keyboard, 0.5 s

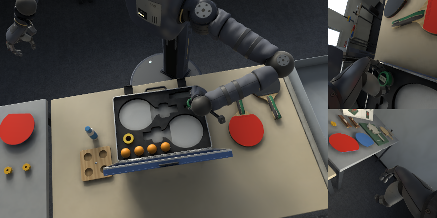R -616 964 688, 1 100 0, -90 0 -44, 46, tips 15 16 124, 24 77 126, 7 77 125, -10 40 66, -21 39 59. L 109 1087 482, -35 93 8, -47 -11 -87, 44, tips 15 -16 124, 24 -75 125, 6 -76 126, -10 -43 56, -22 -41 51. Base. Camera 1138, -2 92 39, 100 2 0

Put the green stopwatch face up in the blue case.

L> a2 f3 i1 l9 x15
